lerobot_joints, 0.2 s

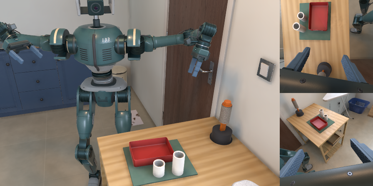R joints 73 102 -47 125 -36 64 -47, 336 -267 457, 35 75 -56, 93 -36 10, 110. L joints 69 102 -47 97 -65 100 -85, 327 505 388, 20 -29 -94, -98 -6 -19, 76. Torso joints 424. Base. Camera 1453 278 859, -89 -2 -46, -2 100 0
{"right_j1.pos": 73.4, "right_j2.pos": 102.2, "right_j3.pos": -47.1, "right_j4.pos": 124.8, "right_j5.pos": -36.5, "right_j6.pos": 64.4, "right_j7.pos": -46.8, "right_grip.pos": 100, "left_j1.pos": 68.6, "left_j2.pos": 101.9, "left_j3.pos": -46.6, "left_j4.pos": 96.7, "left_j5.pos": -65.2, "left_j6.pos": 99.7, "left_j7.pos": -85.3, "left_grip.pos": 69, "t1.pos": 423.9, "forward.pos": 0.0, "left.pos": 0.0, "turn_left.pos": 0.0}

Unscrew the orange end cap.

{"right_j1.pos": 73.4, "right_j2.pos": 102.2, "right_j3.pos": -47.1, "right_j4.pos": 124.8, "right_j5.pos": -36.5, "right_j6.pos": 64.4, "right_j7.pos": -46.8, "right_grip.pos": 100, "left_j1.pos": 65.7, "left_j2.pos": 99.0, "left_j3.pos": -47.0, "left_j4.pos": 89.3, "left_j5.pos": -72.8, "left_j6.pos": 102.0, "left_j7.pos": -97.0, "left_grip.pos": 67, "t1.pos": 423.9, "forward.pos": 0.1, "left.pos": -0.1, "turn_left.pos": 0.0}
